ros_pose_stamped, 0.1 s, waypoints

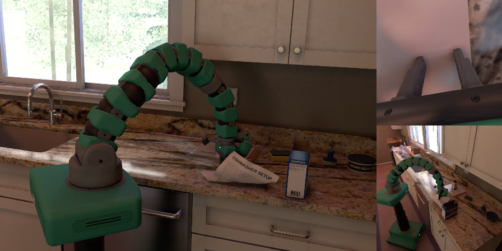R 588 133 13, 0 0 -100, 15 99 0, 42. Camera -260 -1191 619, 44 86 -26, 89 -45 3
pose: {position: {x: 0.5876, y: 0.1334, z: 0.0130}, orientation: {x: -0.074, y: -0.997, z: 0.000, w: 0.002}}
gripper: {position: 0.0415}

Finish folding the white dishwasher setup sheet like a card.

pose: {position: {x: 0.5950, y: 0.1262, z: 0.0107}, orientation: {x: -0.182, y: -0.983, z: 0.002, w: 0.000}}
gripper: {position: 0.0417}
